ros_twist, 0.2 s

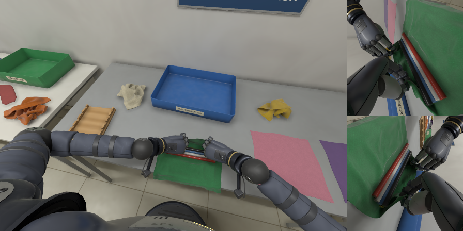R 425 -108 53, 71 -3 -71, 4 100 0, 0, tips 15 45 122, 21 56 125, 4 55 124, -12 53 122, -27 54 109. L 427 43 47, 70 -3 -71, 4 100 0, 0, tips 15 -45 122, 21 -56 125, 4 -55 124, -13 -53 122, -28 -55 109. Base. Head 10 52. Camera 124 13 641, 60 11 -79, 17 -98 0

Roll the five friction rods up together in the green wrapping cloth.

right_twist: {linear: {x: -0.037, y: -0.001, z: -0.008}, angular: {x: -0.02, y: -0.50, z: 0.00}}
right_gripper: {position: 0.000}
right_thumb: {thumb_x: 0.000, thumb_y: 0.000, thumb_z: 0.000}
right_index: {index_x: 0.000, index_y: 0.000, index_z: 0.000}
right_middle: {middle_x: 0.000, middle_y: 0.000, middle_z: 0.000}
right_ring: {ring_x: 0.000, ring_y: 0.000, ring_z: 0.000}
right_little: {little_x: 0.000, little_y: 0.000, little_z: 0.000}
left_twist: {linear: {x: -0.035, y: 0.000, z: -0.006}, angular: {x: -0.03, y: -0.49, z: 0.00}}
left_gripper: {position: 0.000}
left_thumb: {thumb_x: 0.000, thumb_y: 0.000, thumb_z: 0.000}
left_index: {index_x: 0.000, index_y: 0.000, index_z: 0.000}
left_middle: {middle_x: 0.000, middle_y: 0.000, middle_z: 0.000}
left_ring: {ring_x: 0.000, ring_y: 0.000, ring_z: 0.000}
left_little: {little_x: 0.000, little_y: 0.000, little_z: 0.000}
cmd_vel: {linear: {x: 0.000, y: 0.000}, angular: {z: 0.00}}
head: {pan: 0.00, tilt: 0.00}
